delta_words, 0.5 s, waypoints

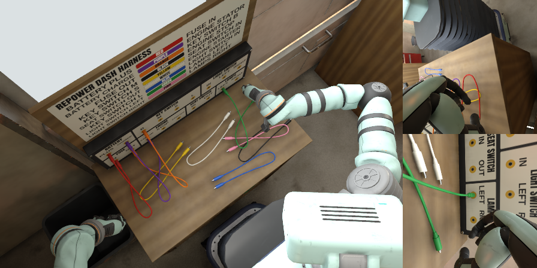R 188 1015 483, 33 80 49, -83 1 55, 10, tips 15 23 91, 15 56 92, 6 36 62. L -269 931 53, -38 80 46, -91 -42 -2, 10, tips 14 -23 90, 14 -56 91, 5 -36 63. Base. Camera 1075, 0 95 31, 100 0 0

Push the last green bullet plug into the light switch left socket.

R right 7 down 29 away 1 tipaway 1 cw 5 open 1t500500500i500501500m500500500 L left 1 tipaway 0t500500500i500500500m499500499 B500500500
